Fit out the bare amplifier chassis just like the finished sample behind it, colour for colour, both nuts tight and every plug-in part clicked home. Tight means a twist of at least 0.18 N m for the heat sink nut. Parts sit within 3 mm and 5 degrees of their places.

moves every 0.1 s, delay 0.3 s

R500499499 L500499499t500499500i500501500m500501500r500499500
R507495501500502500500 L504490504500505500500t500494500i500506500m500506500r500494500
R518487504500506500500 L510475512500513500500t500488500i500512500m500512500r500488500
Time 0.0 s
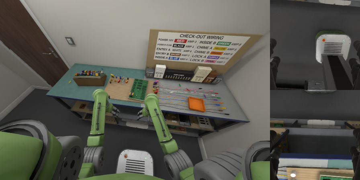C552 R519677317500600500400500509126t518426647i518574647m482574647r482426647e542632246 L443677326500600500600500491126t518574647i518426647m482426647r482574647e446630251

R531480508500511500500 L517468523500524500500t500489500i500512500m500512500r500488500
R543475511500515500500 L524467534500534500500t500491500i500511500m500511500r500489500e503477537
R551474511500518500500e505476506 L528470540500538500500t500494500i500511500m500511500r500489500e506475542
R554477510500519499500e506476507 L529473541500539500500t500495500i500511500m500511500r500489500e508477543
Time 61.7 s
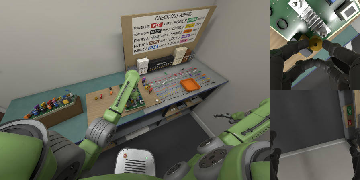C552 R636647290500600500489500599126t518426647i518574647m482574647r482426647e571607254 L490654338495600493588501453019t518518646i518483646m482494642r482506642e459606275

L498499499500499499500
L499499499
hold
hold
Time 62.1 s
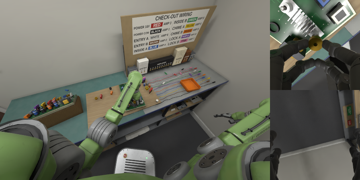C552 R636646290500600500489500599126t518426647i518574647m482574647r482426647e571606254 L492655337496600492589500454019t518518646i518483646m482494642r482506642e460607275

L499501499
L498503499501500499500
L498505499
L498506499501501500500
L499505499500504500500
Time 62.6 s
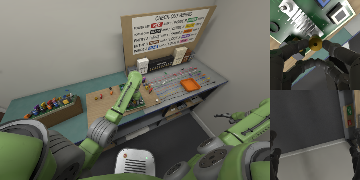C552 R636647290500600500489500599126t518426647i518574647m482574647r482426647e571606254 L492656337496600493589500454019t518518646i518483646m482494642r482506642e459607274

L498503500500510500500
L497501501500523500500
L495500502500536500500
L495500504500547500500
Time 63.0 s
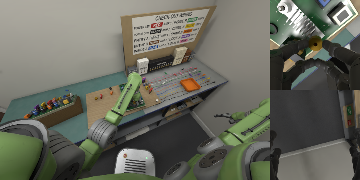C552 R636647290500600500489500599126t518426647i518574647m482574647r482426647e571606254 L492658338496600493586500450019t518518646i518483646m482494642r482506642e459609274

L495500506500554500500
L497500507500557500500
L498500507501558500500e500505500
Re501504501 L500500507501558500500e499498498
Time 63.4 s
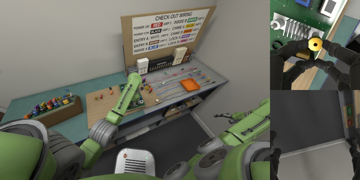C552 R636647290500600500489500599126t518426647i518574647m482574647r482426647e571607254 L490658340493600497544500410019t518518646i518483646m482494642r482506642e460613275

L502500507500558500500
L504500506500558500500
L505500505500558500500
L506500503501558500500
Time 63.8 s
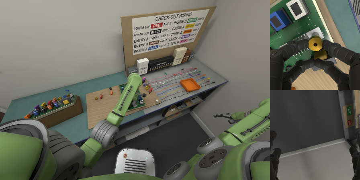C552 R636647290500600500489500599126t518426647i518574647m482574647r482426647e572608254 L490658343493600504459501409019t518518646i518483646m482494642r482506642e460615275

L507500502501558500500
L507500500500557500500
L507500498500557500500
L507500497500558500500
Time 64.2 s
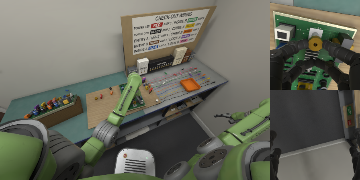C552 R636647290500600500489500599126t518426647i518574647m482574647r482426647e572608254 L493658346499600508403501474019t518518646i518483646m482494642r482506642e460621276

L506500495501558500500
L505500493501558500500e500499500
L504500492500557500500
L502501491500557500500
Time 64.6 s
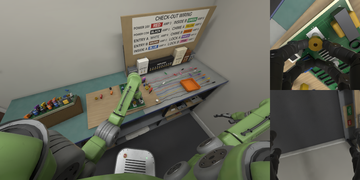C552 R636647290500600500489500599126t518426647i518574647m482574647r482426647e572608254 L497658345505600506419501558019t518518646i518483646m482494642r482506642e461624277

L500500491500558500500i500518493
L499500491500558500500
L497501491500558500500
L495500492500557500500
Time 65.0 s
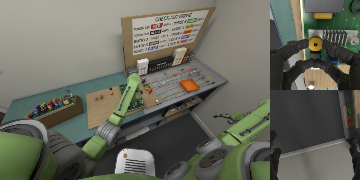C552 R636648290500600500489500599126t518426647i518574647m482574647r482426647e572609254 L498660342508600501492500600019t518518646i518483646m482494642r482506642e461625277

L493500493500557500500
L492500494500558500500
L492500496500554500500
L494501497500534500500
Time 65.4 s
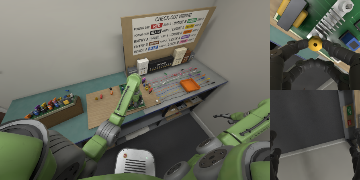C552 R636648290500600500489500599126t518426647i518574647m482574647r482426647e572609254 L497660338505600494572500569019t518518646i518483646m482494642r482506642e461623277

Le500495500
L499500499
hold
Lt500490496i500514495m500505498r500495498
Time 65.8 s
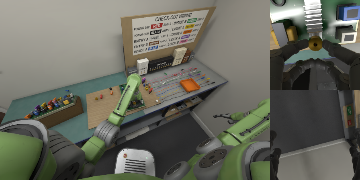C552 R636648290500600500489500599126t518426647i518574647m482574647r482426647e572609254 L494660337501600493599500513019t518518646i518483646m482494642r482506642e460621276

Lt500496499i500505499m500502499r500498499
L500499499500498499500t500501500i500499500m500499500r500501500
L500499499500494499500t500501500i500499500m500499500r500501500
L500500500500490500500t500502500i500499500m500498500r500502500
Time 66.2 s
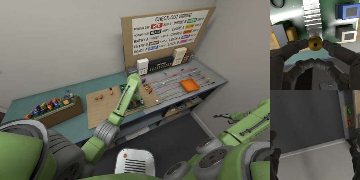C552 R636648290500600500489500599126t518426647i518574647m482574647r482426647e571609254 L495660337501600493599500514019t518518646i518483646m482494643r482506642e460620276

L502500500500478500500t500502500i500499500m500498500r500502500
L504499501500464500500t500504500i500497500m500496500r500504500
L505499503500453499500i500497499
L505499504500446499500t500501500m500494501r500506501
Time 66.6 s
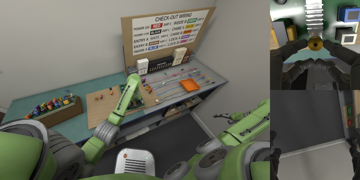C552 R636648290500600500489500599126t518426647i518574647m482574647r482426647e571609254 L495660337502600493595500532024t518521646i518480647m482492643r482508643e460620276

L504499506500444500500i500499500m500491503r500509503
L502499507500443500500m500491503r500509503
L500499507500443499500m500492502r500507502
L499499507500444499500m500495501r500505501
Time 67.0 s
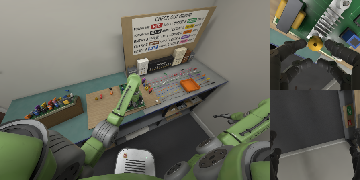C552 R636648290500600500489500599126t518426647i518574647m482574647r482426647e571609254 L498660339507600496544500590029t518523646i518477646m482486644r482515644e460617275

L497500506500444500500m500497501r500503501
L496499506500443500500e500498498
L494499506501443500500e500501499
L493500504501443500500e500502499
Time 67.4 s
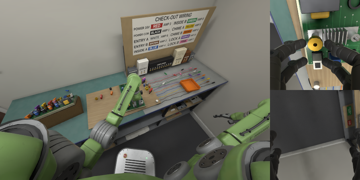C552 R636648290500600500489500599126t518426647i518574647m482574647r482426647e571609254 L498660343508600503460500592029t518523646i518477647m482478646r482522646e459614274

L492500502500444499500e500500499
L491499501500443499500e500500500
L490499500500443500500e501500501
L491499498500443500500e501499501
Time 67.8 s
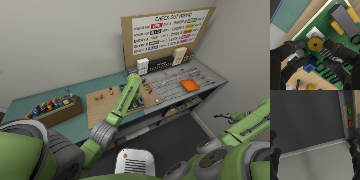C552 R636648290500600500489500599126t518426647i518574647m482574647r482426647e571608254 L495659345503600508404500529029t518523646i518477647m482477647r482523646e459614273

L492499496500443500500e501498501
L493500494500443500500e501499502
Re500501500 L494500493500443500500e501496502
Re500502500 L495500492500443500500e501495502
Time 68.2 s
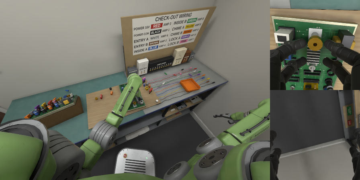C552 R636648290500600500489500599126t518426647i518574647m482574647r482426647e572609254 L492659345495600508417500445029t518523646i518477647m482477647r482523646e459614274

L497499491500443500500
L498499491500443499500e501497502
L500499491500443499500e501502503
L501500492500443500500e501500503
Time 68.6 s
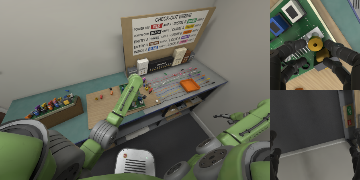C552 R636649290500600500489500599126t518426647i518574647m482574647r482426647e572609254 L490660342491600501488500401029t518523646i518477647m482477647r482523646e460612274

L503499493500443500500e501498502
L505500493500443500500e500498501
Re500501500 L506499495500443500500e500495501
L506499496500447499500
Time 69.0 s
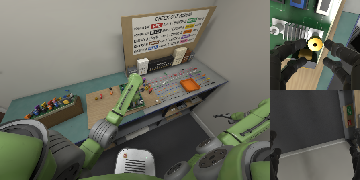C552 R636648290500600500489500599126t518426647i518574647m482574647r482426647e572609254 L491659338494600495568500427029t518523646i518477647m482477647r482523646e460611274

L503500498500467499500
L500500499500488500500
L499499499500498500500
hold
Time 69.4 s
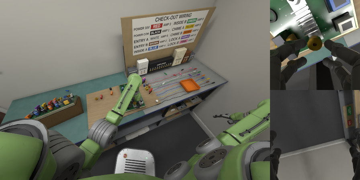C552 R636648290500600500489500599126t518426647i518574647m482574647r482426647e572610254 L493660337499600492599500489029t518523646i518477647m482477647r482523646e459609274

L499500499
hold
Lt500496500i500505500m500505500r500495500
L499499499500502500500
Lt500496500i500505500m500505500
L499500499500502500500t500496500i500505500m500505500r500495500
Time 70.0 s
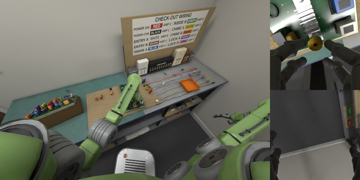C552 R636648290500600500489500599126t518426647i518574647m482574647r482426647e572610254 L494660337499600492600500491029t518523646i518478647m482477647r482523646e459609274

L498500499500505500500t500495500i500500499m500504500
L498499499500508500500t500497499i500506498m500504499r500496499
L497500500500516500500t500493497i500514495m500510496r500490496
L495500501500528500500t500488494i500521491m500516492r500484492e501508502
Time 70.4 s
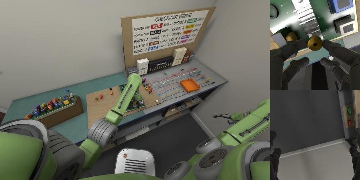C552 R636648290500600500489500599126t518426647i518574647m482574647r482426647e572610254 L494660337499600491599500488021t518518647i518481647m482484647r482517646e459609274

L494499501500539499500t500488495i500521491m500515493r500485493
L493499503500549500500t500486495i500522492m500510496r500490496
L494499505500555500500
L495499506500557500500i500521492e501507501
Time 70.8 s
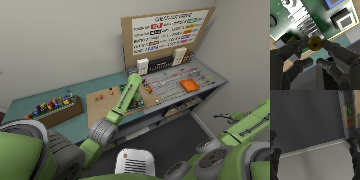C552 R636647290500600500489500599126t518426647i518574647m482574647r482426647e572609254 L492659337496600492590500456018t518517646i518482646m482494642r482506642e460611275

Re500499500 L496499506500557500500m500509496e500505500
Re500498500 L498500507500557500500e500505500
L500500507500557500500
L502499507500557500500
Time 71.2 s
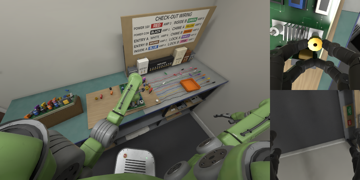C552 R636647290500600500489500599126t518426647i518574647m482574647r482426647e572608254 L490659340492600497528500404018t519517646i518483647m482494643r482506643e460614275

L503500506500557500500
L504500505500557499500
L506500504500557499500
L507500502501558500500
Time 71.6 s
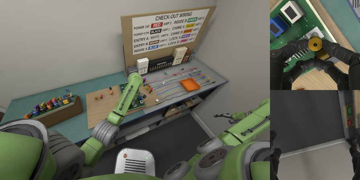C552 R636646290500600500489500599126t518426647i518574647m482574647r482426647e572608254 L490658344492600504445500416018t519517647i518483647m482494643r482506643e461618276

L507499500501557500500e500505500
L507500498500557500500
L507500497500557500500
L506500495500557500500e500502502
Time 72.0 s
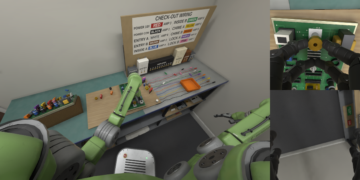C552 R636647290500600500489500599126t518426647i518574647m482574647r482426647e572608254 L494658346499600509401500489018t519517647i518483647m482494643r482506643e461623276

L505500494500557500500e499498501
Re500501500 L504500493500557500500e499495500
L503499492500557499500
L501499491500557499500
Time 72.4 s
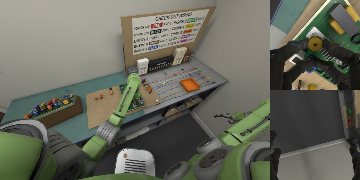C552 R636648290500600500489500599126t518426647i518574647m482574647r482426647e572608254 L497659344506600506427500568018t519517647i518483647m482494643r482506643e460625276

L499500491500557500500
L498500491500557500500
L496500492500557500500
L494500492500557500500
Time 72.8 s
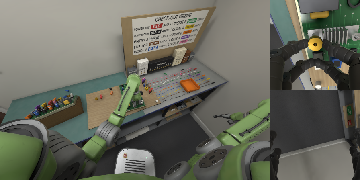C552 R636648290500600500489500599126t518426647i518574647m482574647r482426647e572609254 L498660341509600499505500600018t519517647i518483647m482494643r482506643e461625277

L493499494500556500500
L492500495500556499500
L493500497500544499500
L496500498500521500500
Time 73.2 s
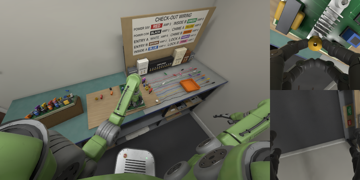C552 R636648290500600500489500599126t518426647i518574647m482574647r482426647e572609254 L497660338505600493580500560018t519517647i518483647m482494643r482506643e461622277

hold
L499500499500501500500
hold
hold
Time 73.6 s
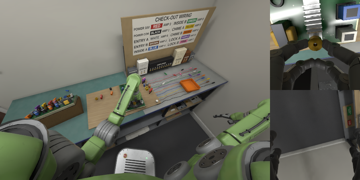C552 R636648290500600500489500599126t518426647i518574647m482574647r482426647e572609254 L495660337501600491599500514018t519517647i518483647m482494643r482506643e460621277

L499500499500499500500t500493497i500511496m500504498r500496498
L500500499500497500500t500499500i500501500m500501500r500499500
L500500499500494500500t500501500i500499500m500499500r500501500
L501499500500490500500t500502500i500499500m500498500r500502500
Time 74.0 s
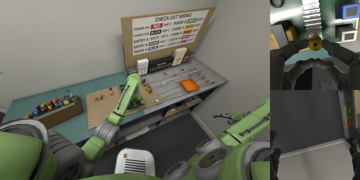C552 R636648290500600500489500599126t518426647i518574647m482574647r482426647e572609254 L495660337501600491599500514018t519517647i518483647m482494643r482506643e460621277

L502499500500478500500t500502500i500498500m500498500r500502500
L504499501500464500500t500503500i500498500m500497500r500503500
L505500502500453500500t500504500i500495500m500490502r500510502
L505500504500446500500t500503500i500496500m500488503r500511503
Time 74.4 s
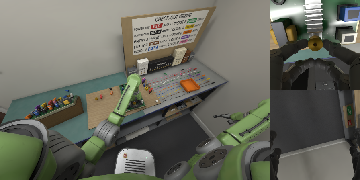C552 R636648290500600500489500599126t518426647i518574647m482574647r482426647e572609254 L495660337502600491596500527023t519519647i518480647m482492643r482508643e460620277

L503500506500444500500i500498500m500489503r500510503
L502499507501444500500r500507502
L501499507501444500500m500496501
L499499507500443500500
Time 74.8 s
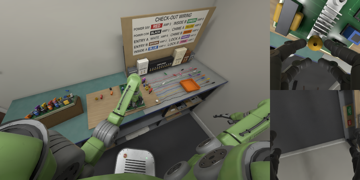C552 R636648290500600500489500599126t518426647i518574647m482574647r482426647e572609254 L498660339507600495553501585031t519523647i518476647m482483645r482517645e460618276

L497499507500443499500
L495500506501443500500r500501500
L494499505500444500500e500500498
L493499504500443500500
